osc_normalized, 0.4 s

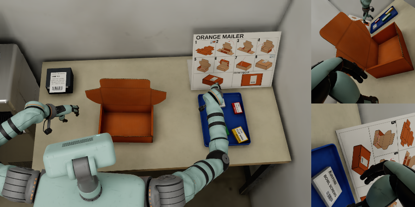R 620 -478 91, 10 -50 -86, 98 19 0, 54, tips 13 6 104, 18 73 105, 3 72 105. L 416 189 168, 9 -11 -99, -61 78 -14, 39, tips 13 -13 105, 18 -65 105, 4 -66 105. Base. Camera -238 -185 1572, 47 1 -88, 6 -100 3

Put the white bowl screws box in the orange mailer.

[-0.001, 0.002, -0.163, 0.122, 0.032, 0.000, -0.47, 0.000, -0.018, 0.000, 0.000, 0.011, 0.000, 0.000, 0.018, 0.000, 0.000, 0.000, 0.000, 0.000, 0.000, 0.000, 0.02, 0.000, 0.000, 0.000, 0.000, 0.000, 0.000, 0.000, 0.000, 0.000, 0.000, 0.000, 0.000]
